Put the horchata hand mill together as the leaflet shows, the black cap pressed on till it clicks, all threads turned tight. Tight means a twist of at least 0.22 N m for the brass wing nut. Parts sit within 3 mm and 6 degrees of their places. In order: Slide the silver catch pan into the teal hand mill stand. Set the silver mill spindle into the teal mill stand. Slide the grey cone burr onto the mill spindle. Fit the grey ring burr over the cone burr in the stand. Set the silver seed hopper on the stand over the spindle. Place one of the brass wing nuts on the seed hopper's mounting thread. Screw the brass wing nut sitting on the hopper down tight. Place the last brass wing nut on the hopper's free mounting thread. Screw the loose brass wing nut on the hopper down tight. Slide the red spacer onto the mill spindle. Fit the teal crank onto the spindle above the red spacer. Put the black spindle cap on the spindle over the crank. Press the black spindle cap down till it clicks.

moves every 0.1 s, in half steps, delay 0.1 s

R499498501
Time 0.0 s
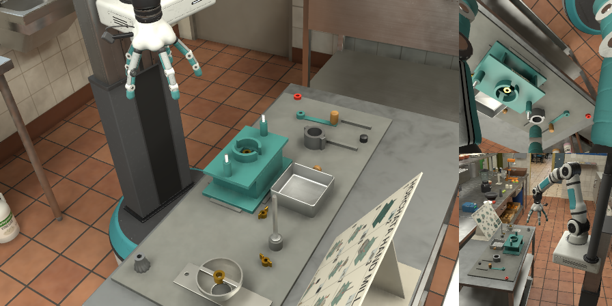C538 R446644509500600500569500572158t500410647i585472647m553573647r447573647l415472647e428526593

Ri502499499l498499499
Ri510497495l490497495
Ri519494489l481494489
Ri518494489l482494489
Ri516495489l484495489
Ri512496491l488496491
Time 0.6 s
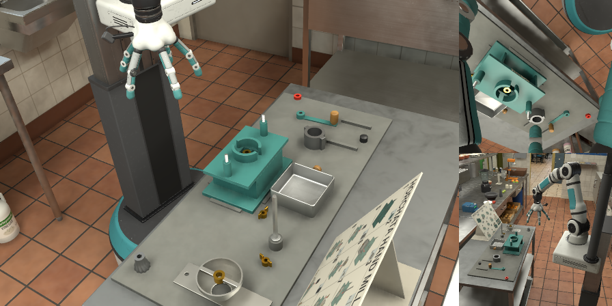C538 R446644509500600500569500572158t500410647i603466637m553573647r447573647l397466637e428526593

hold
hold
R499500501
R508502500500504500500t500504500m498497500r502497500
R520508497500512500500t500507500m496494500r504494500
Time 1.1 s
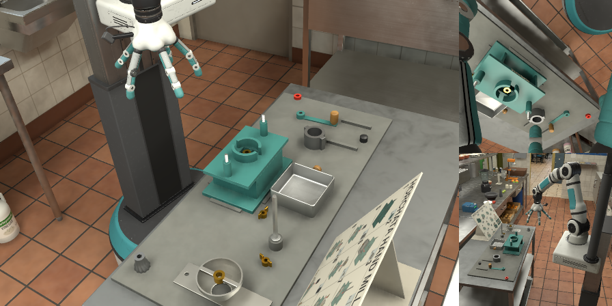C538 R447644509500600500570500572158t500410647i613463629m553573647r447573647l387463629e428526593

R538514492500526500500t500510500m494492500r506492500
R556518490500540500500t500510500m494492500r506492500
R575524488499558499500t500509500m494492500r506492500
R590530486499572499500t500507500m494492500r506492500
R597530484500580500500t500505500m494491500r506491500
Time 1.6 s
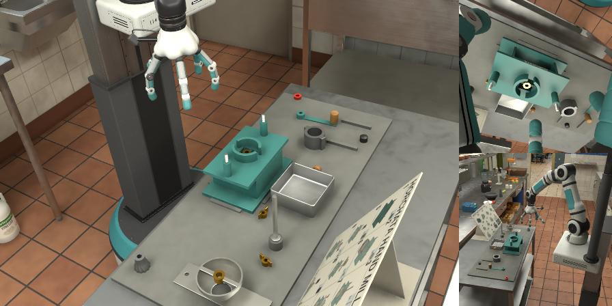C538 R462649506500600500592500540134t500425647i613463629m544561647r456561647l387463629e433529587

R598530483500584500500t500505500m494491500r506491500
R597530484499584499500t500506500m494491500r506491500
R597530484499584499500t500507500m493491500r507491500
R599530485499586499500t500508500m493491500r507491500
R600532484499586499500t500508500m493491500r507491500
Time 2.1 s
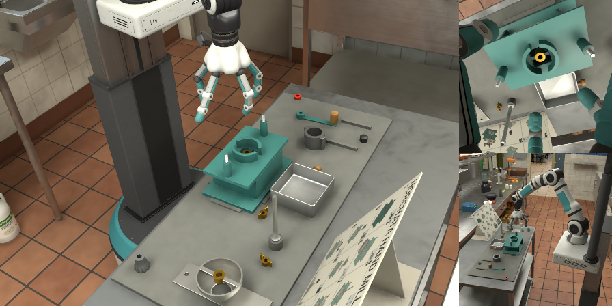C538 R490658501499600500593501463106t500434647i613463629m534547647r466547647l387463629e447539576

R598532483500586497500t500508500m493491500r507491500
R597530484500586497500t500508500m493491500r507491500
R597530484499584499500t500509500m493490500r507490500
R597532484499584499500t500510500m497495500r503495500
R596536483499586499500t500510500m497495500r503495500
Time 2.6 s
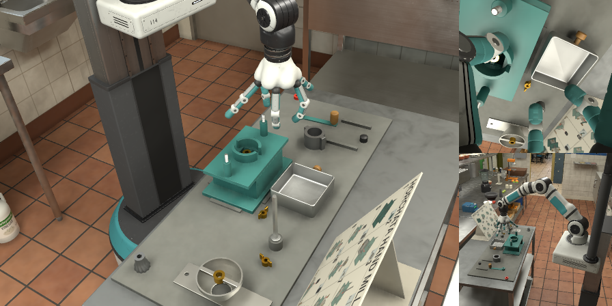C538 R518668496499600500536501407075t500448647i613463629m524534647r476534647l387463629e462554568

R590544483499588499500t500511500
R573560483499584499500t500506500
R553574484499576499500t500506500
R525578488499558499500t500503499m498498499r502498499
R503572491498540496500t500507498i498501501m496495498r504495498l502501501
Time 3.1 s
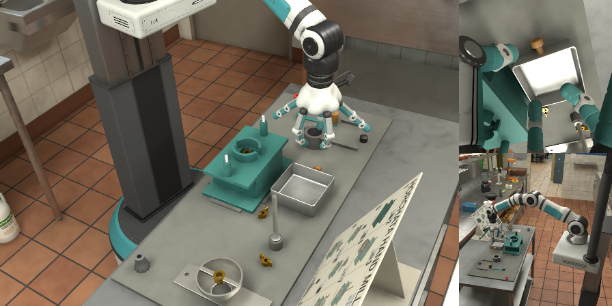C538 R539684492499600501461500408061t500460647i613463629m522530647r478530647l387463629e476577562

R491550495498524496500t500501500i500501500m499499500r501500500l500501500
R489530498499512499500t500501500i501500499m501501500r499501500l499500499
R491512497500506500500t500499501
R496502499500502500500
R497498500
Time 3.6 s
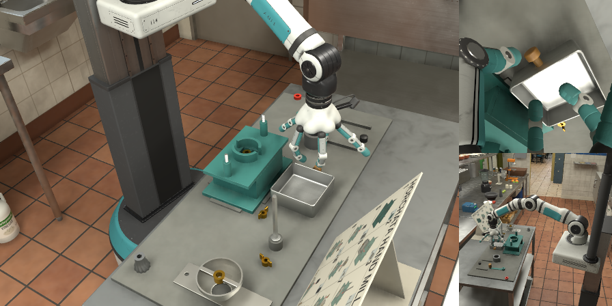C538 R538695491500600500446500416057t500463646i613464629m521529646r478529646l387464629e477585559

hold
Rt500503500m499498500r501498500l501500500
Rl510503508
Rt500502500l517505513
Rl517505512
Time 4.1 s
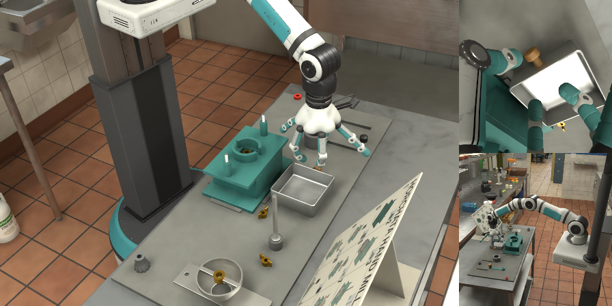C538 R538695491500600500446500416054t500465647i613464629m521528646r479528646l392465633e477585559

Rl518506511
Rl519506509
Rl518508509
Rl518510508
Rl517513506
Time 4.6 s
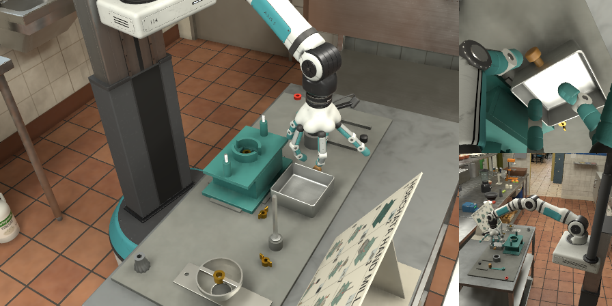C538 R538694491500600500446500416053t500465647i613464629m521528646r479528646l415470647e478585559

Rl519510505
Rl516504503
Rl512501501
hold
Rl505500499
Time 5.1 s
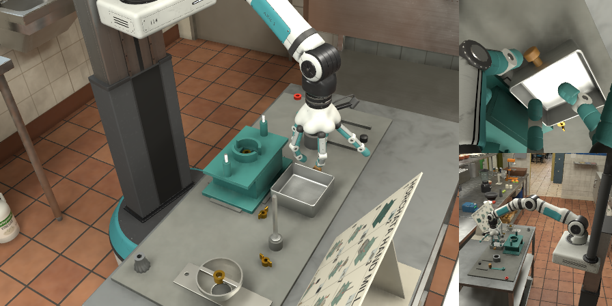C538 R538695491500600500446500416053t500465647i613464629m521528646r479528646l439481652e477585559

Rl505501499
Rl505501498
R496496502l505501498
Rl505501498
Rl506502498
Rl506502498
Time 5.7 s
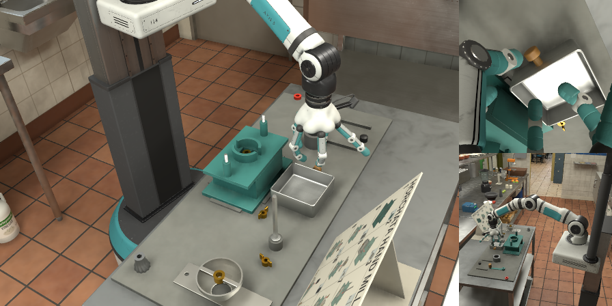C538 R538694491500600500447500415053t500465647i613464629m521528646r479528646l448483650e477585559

Rl506502497
R497502500
R497510500
R496522502
R496532502500502500500
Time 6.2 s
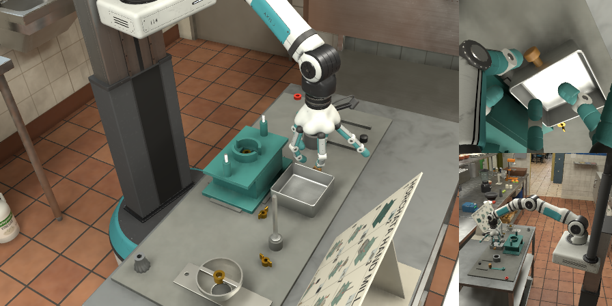C538 R537696491500600500447500415053t500465647i613464629m521528646r479528646l455485647e478586559

R497540500
R497544500500502500500
R497536500
R496526502499502499500
R497514500
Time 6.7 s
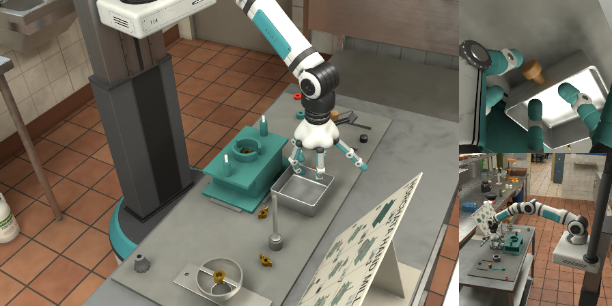C538 R537706491500600500445500416053t500465647i613464629m521528646r479528646l455485646e479593558

hold
hold
hold
Rt500508502m496496501r504496501
Rt500511500m496495500r504495500
Rt500511501m495494500r505494500
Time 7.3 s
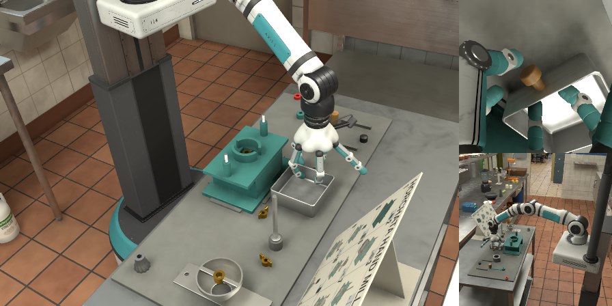C538 R537708490500600500445500417051t500467647i613464629m520527647r480527647l455485646e479594557

Rt500513498m495493498r505493498
Rt500514497m495493498r505493498
Rt500513497m495492498r505492498
Rt500512497m495492497r505492497
Rt500513496r505492497
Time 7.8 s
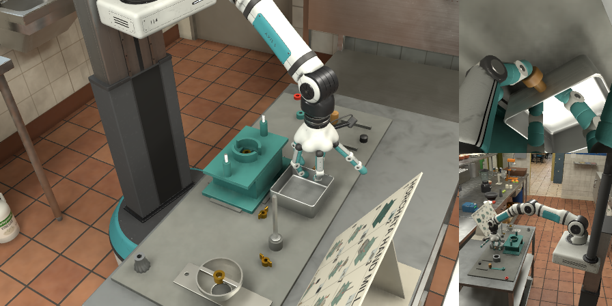C538 R537708490500600500445500417031t500481648i613464629m515522647r485521647l455485646e479594557

Rt500515495
Rt500515494
Rr504491496
Rm496490496r504490496
R496498502t500511495i499500501m498495498r502495498l472491502
R496488502t500520489i495501504m494488494r507488494l436479486
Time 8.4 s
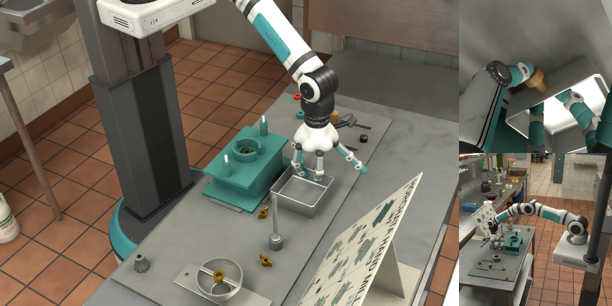C538 R537708491500600500445500417031t500483650i613464629m514523647r486522647l455485647e479594557

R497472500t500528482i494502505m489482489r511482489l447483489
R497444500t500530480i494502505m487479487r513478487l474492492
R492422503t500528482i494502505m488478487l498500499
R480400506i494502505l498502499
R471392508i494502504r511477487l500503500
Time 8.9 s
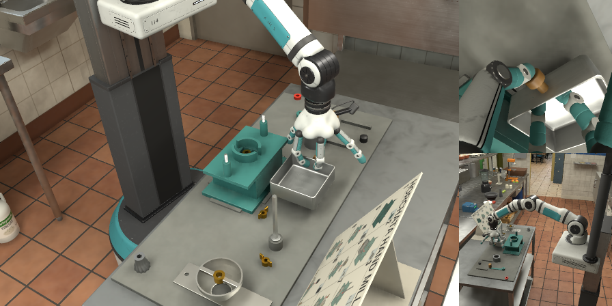C538 R537696491501600499444500417030t500485648i605466635m513524647r487524647l409467644e477586559

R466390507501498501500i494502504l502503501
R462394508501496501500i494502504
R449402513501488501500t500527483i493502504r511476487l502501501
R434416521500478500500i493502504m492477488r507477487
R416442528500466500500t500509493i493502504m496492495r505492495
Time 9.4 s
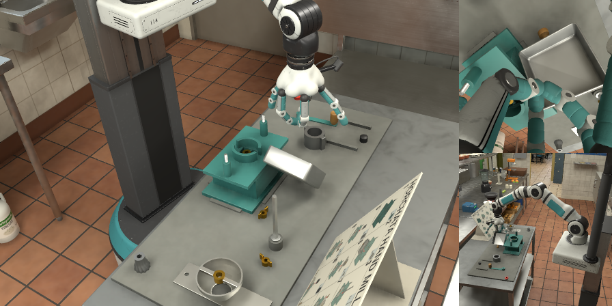C538 R526668493501600500450500413002t500502639i596469642m507511641r493510641l410471644e469563565

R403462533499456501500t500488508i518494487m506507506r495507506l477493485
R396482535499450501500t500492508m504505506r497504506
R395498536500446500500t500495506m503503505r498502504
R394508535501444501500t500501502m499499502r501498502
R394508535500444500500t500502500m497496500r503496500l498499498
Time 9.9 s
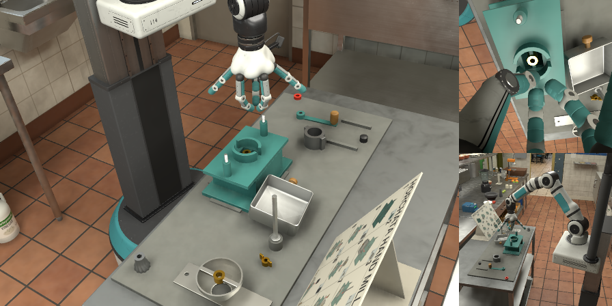C538 R499662503502600499493499400012t500494647i612464630m511515647r490514647l389464631e454543574

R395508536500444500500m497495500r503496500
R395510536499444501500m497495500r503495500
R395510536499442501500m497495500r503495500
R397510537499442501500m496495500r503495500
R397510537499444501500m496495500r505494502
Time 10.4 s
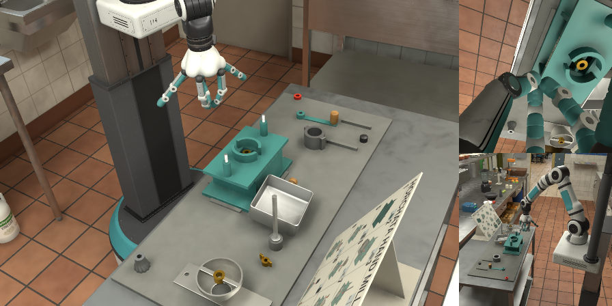C538 R470665512502600499546498411002t500496647i612463629m508509648r493509648l388463630e440534581

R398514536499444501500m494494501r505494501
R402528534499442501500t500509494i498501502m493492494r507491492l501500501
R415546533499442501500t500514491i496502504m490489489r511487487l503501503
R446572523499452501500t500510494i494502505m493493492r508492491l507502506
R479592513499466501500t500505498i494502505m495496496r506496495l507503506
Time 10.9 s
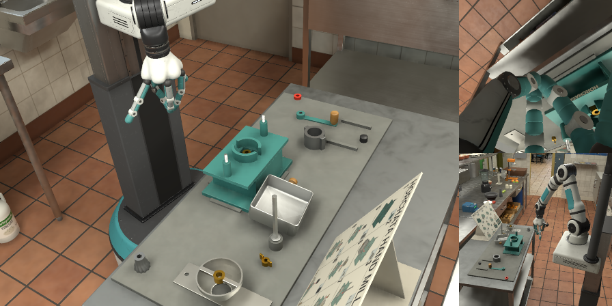C538 R445674521503600498585497447000t500497646i610464632m506506648r494506649l389464631e430530585

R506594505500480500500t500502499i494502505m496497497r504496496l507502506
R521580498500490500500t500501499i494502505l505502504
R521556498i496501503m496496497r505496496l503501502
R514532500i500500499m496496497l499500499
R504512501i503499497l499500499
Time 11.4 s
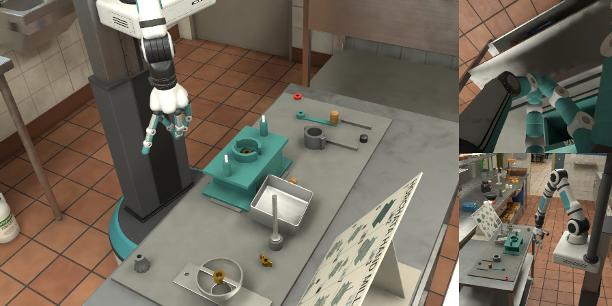C538 R448695522503600499591497459000t500497646i602467639m506508648r493507648l398467638e434541568

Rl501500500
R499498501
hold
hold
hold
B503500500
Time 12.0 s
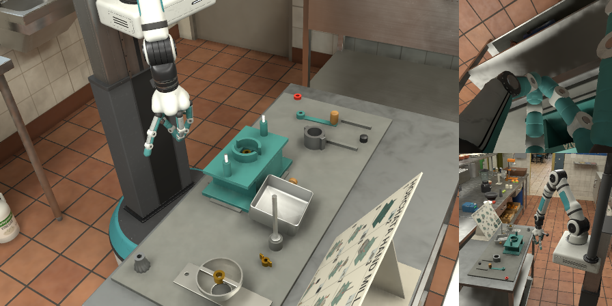C538 R448696522503600499591497459000t500497646i601467639m506508648r493507648l399467638e435542567

B512501500
Rm496497497 B524502500
B533503500
B536504500
B532503500
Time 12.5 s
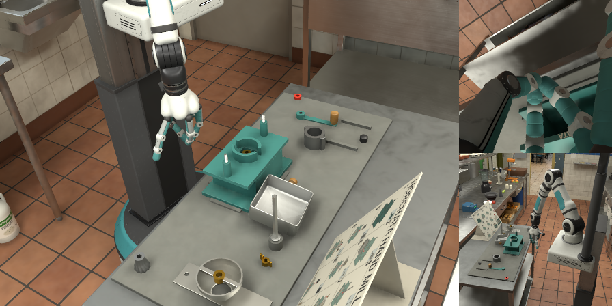C538 R457696515503600499591497459000t500497646i601467639m507508648r493508648l399467638e442542561

B522502500
hold
hold
hold
hold
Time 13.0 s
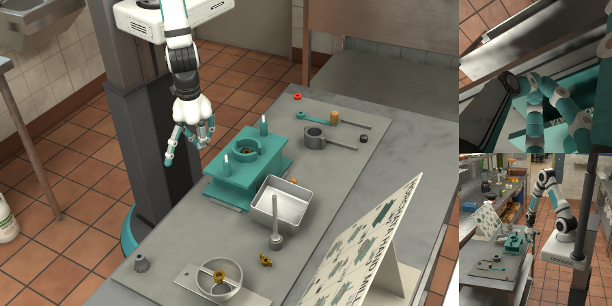C538 R462696511503600499591497459000t500497646i601467639m507508648r493508648l399467638e450542556

hold
hold
hold
hold
hold
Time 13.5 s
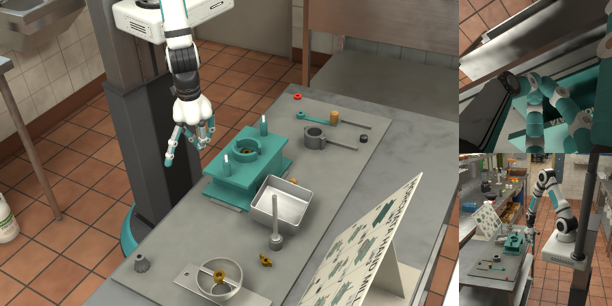C538 R463696510503600499591497459000t500497646i601467639m507508648r493508648l399467638e450542555

R504492498500506500500t500498500i506498495m498499498r503498498l499500499
R512482493500512500500t500485502m505509500r495508499l494498496
R524466484500522500500t500469503m510516499r488518499l492497494
R535450478500534500500t500468501i512496490m513519500r487520500l491497493
R547438470503546500500t500480499m512517500r488517500l493498494
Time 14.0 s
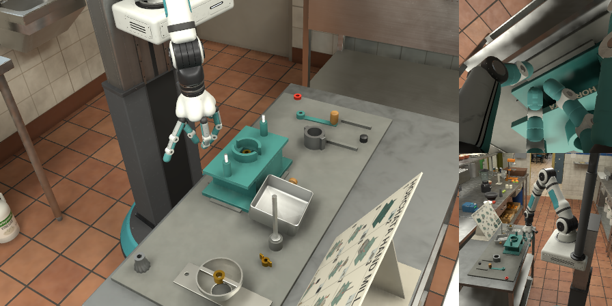C538 R467691507503600499585497447029t500476648i603467638m512517647r487517647l393465634e451541558

R557430463503554500500i509497492
R567434458503560500500i504499496m504505500
R574444456501564499500i502499498
R581474458500566500500t500501500
R586502457501566501500
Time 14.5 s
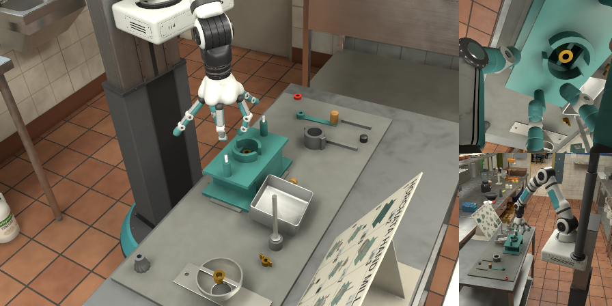C538 R485674496502600499544498410059t500462647i611464631m522530647r478530647l387463629e455538563

R586522455503566500500
R585532453500564500500
R582534451499564499500
R578532452499562499500
R565526457500554500500
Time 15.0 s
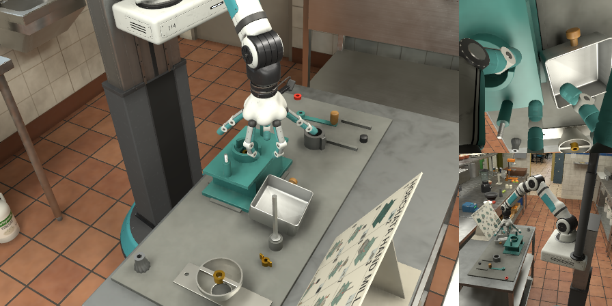C538 R509682483500600500484500401058t500463647i613463629m522530647r478530647l387463629e469552553

R553518464500544500500
R535510475499532499500
R519506485499518499500
R508500494499508499500
hold
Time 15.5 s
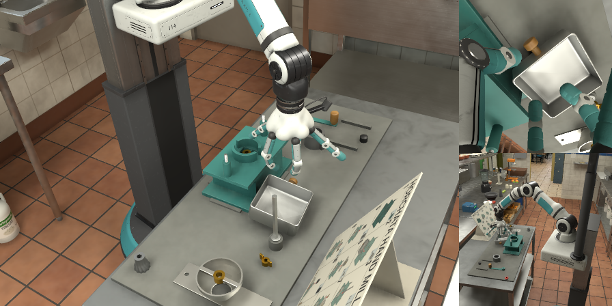C538 R520686475499600500454500411058t500463647i613463629m522530647r478530647l387463629e476564547

hold
hold
R497500500t500502500m498498500r502498500l498500498
Rl507502506
Rm499498500l511504509
Rl511504509
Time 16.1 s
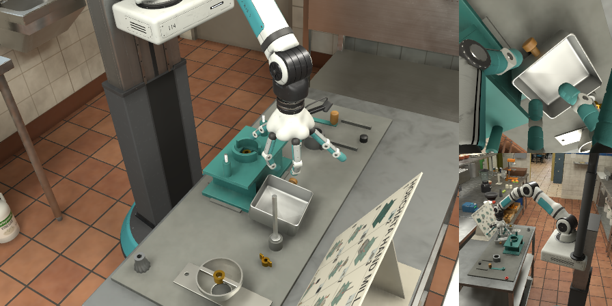C538 R520686475500600500454500411054t500465647i613463629m521529647r479529647l390464631e476565546

Rl512504508
Rl512504508
Rl513504507
Rl513504507
Rl513504506
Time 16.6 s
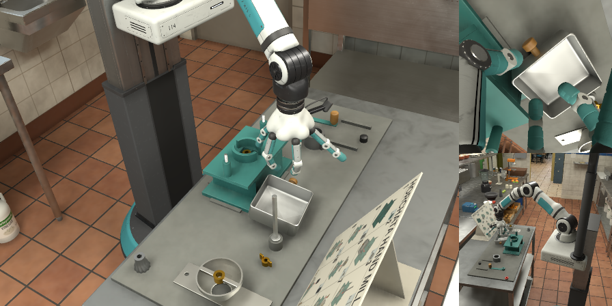C538 R520686475500600500454500411054t500465647i613463629m521528647r480528647l408471644e476565546

Rl513504505
Rl514504505
R499498501l514504504
Rl514504503
R501502501500500503500l514505503
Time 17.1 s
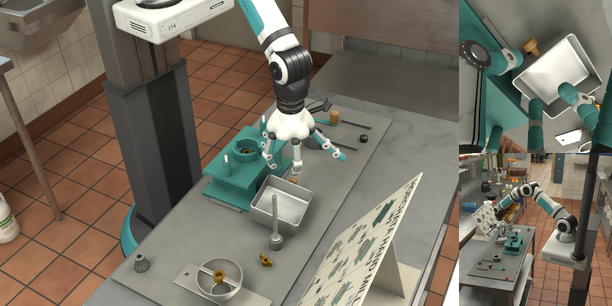C538 R520686475500600500454500411054t500465647i613463629m521528647r480528647l427476651e476565546

R503510500504500507500l514505502
R508522500508498515500l511504501
R511532500509496520500
R510540501511496521500l505501499
R506544503508496518500l504501499
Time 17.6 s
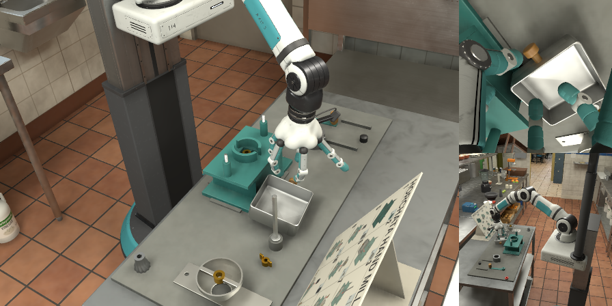C538 R522692475488599506456500410054t500465647i613463629m521528647r480528647l444482653e481574544

R499548504505498510500l504501499
R492548506l504502499
R490540505500500500500l504502499
R492528503l504502499
R494514503l504501499
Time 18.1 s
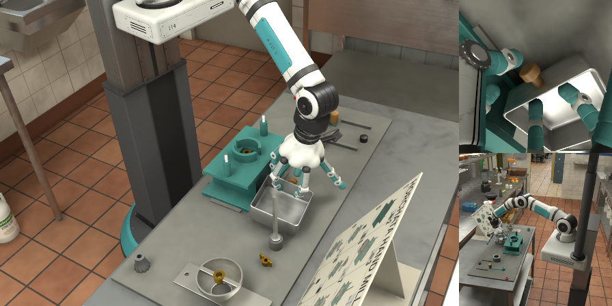C538 R521704476481598509457500410054t500465647i613463629m521528647r480528647l450484652e485587541

Rl504501498
Rl504501498
Rl504501498
Rt500510500m496495500r504494500l504501498
Rt500510501m496495501r503495501l504501498
Rt500511500m495493499r505493499l504501498
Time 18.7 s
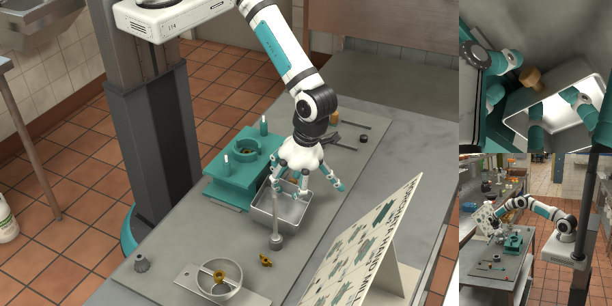C538 R521706476481598509457500410051t500467647i613463629m520527647r480527647l457486649e485588541

Rt500511499m494492498r506492497
Rt500513498m494492497r506491497
Rt500511499m494492497r506492497
Rt500511499m494491497r505491497
Rt500511498m495491496r505491496
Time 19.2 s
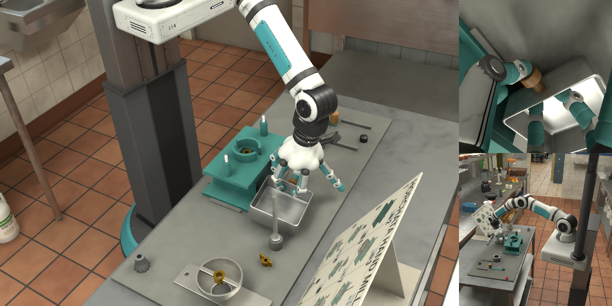C538 R521706476481598509457500410031t500480649i613463629m514521646r486520647l461487647e485588541

Rt500514495
Rt500515494m497492496r503492496
hold
hold
R500488500
R501478499
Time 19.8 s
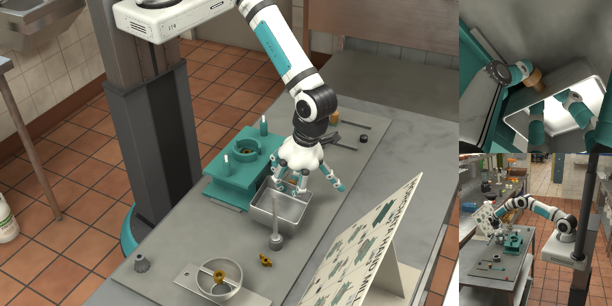C538 R521706476481598509457500410029t500481651i613463629m513521647r487521647l461487647e485588541

R506466497499500499500
R508456497497500497500
R510458495494500492500
R510468495493500488500
R507476496494500489500
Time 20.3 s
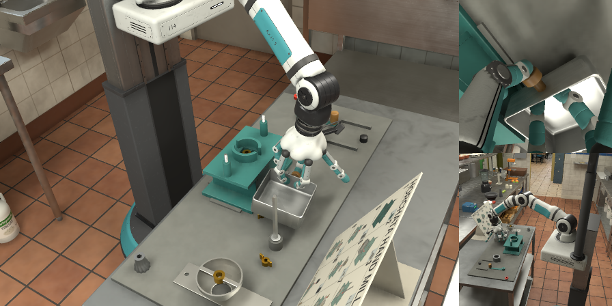C538 R523698475484598507457500410030t500481650i613463629m513521647r487521647l461487647e484582542

R504484496496500493500
hold
R500496500499500499500
hold
hold
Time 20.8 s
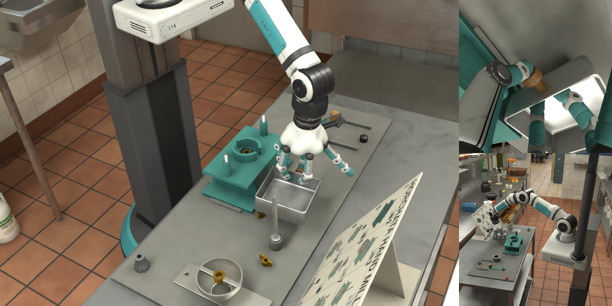C538 R525695474490599504457500410030t500482650i613463629m513521647r487521647l461487647e482578543

R499484501
R496470502
R494448503500498500500
R489428506500494500500
R478414509500490500500
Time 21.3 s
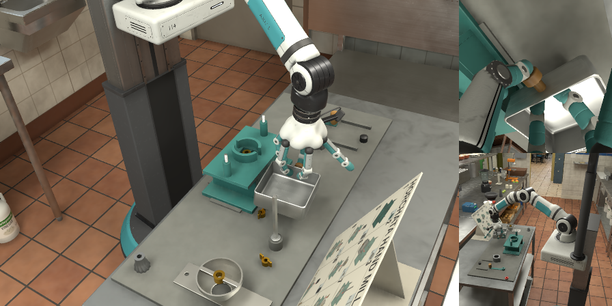C538 R525689474490599505457500410030t500482650i613463629m513521647r487521647l461487647e481574544

R465412514501484499500
R451420523501476499500
R439432533501470499500
R428452539501464499500
R418470544501460499500
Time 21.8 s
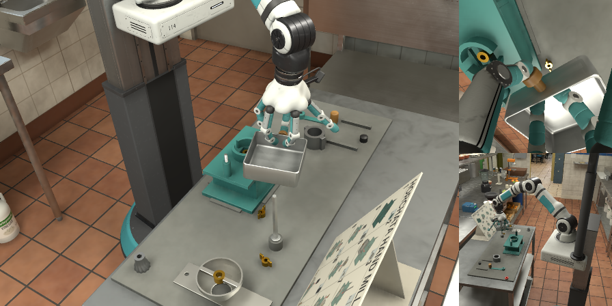C538 R514667479491600504475501403030t500482650i613463629m513521647r487521647l461487647e472554553

R415484547501458499500
R414490548503458497500
R414496548503458497500
R415500550500458497500
R415502550500458497500
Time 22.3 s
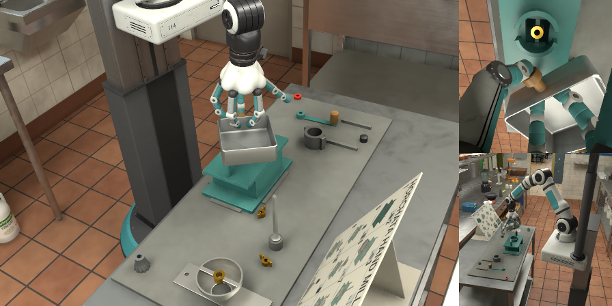C538 R491663492493600502515503401030t500482650i613463629m513521647r487521647l461487647e460539563

R415500550501458499500
R414500548501458499500
R414500548500458500500
R414500551500458500500
R414502551501458499500
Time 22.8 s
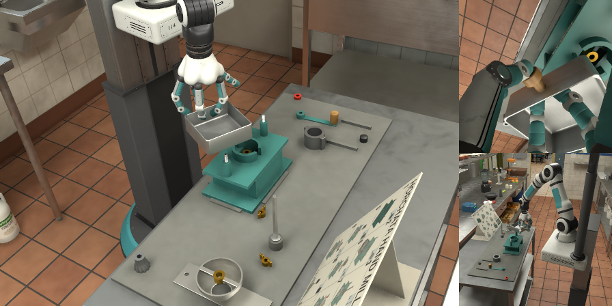C538 R468664505495600500553503415030t500482650i613463629m513522647r487521647l461487647e448530574

R415506550500458497500
R420514548499458499500
R431536548500458500500
R448558541500460500500
R474576528500470500500
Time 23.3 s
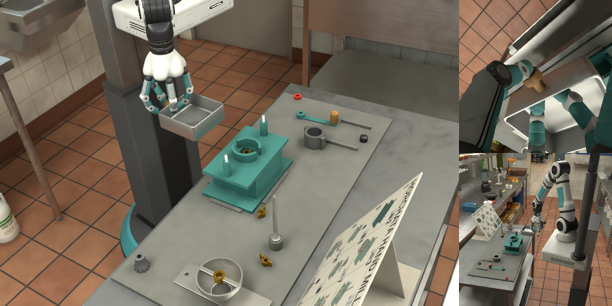C538 R446669518497600499582502443030t500482650i613463629m513522647r487521647l461487647e440526581

R500586514500482500500
R517584505500490500500
R524572501
R520550499
R511528500
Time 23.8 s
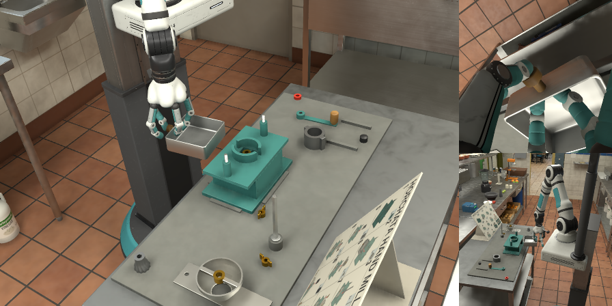C538 R446691522497600499590502457030t500482650i613463629m513522647r487521647l461487647e442535563

R506510500
R501500501499500499500
hold
hold
R499510504
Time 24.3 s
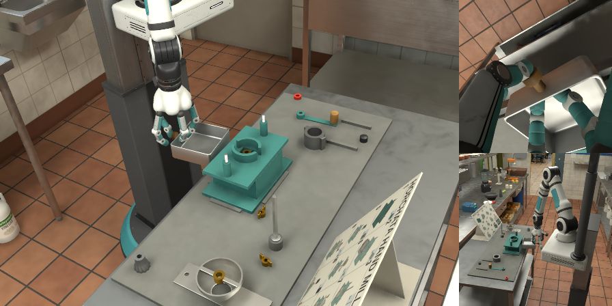C538 R448695522497600499590502457030t500482650i613463629m513522647r487521647l461487647e444538560

R499522504500498497500
R499530501
R499532501
R506520497
R515506492
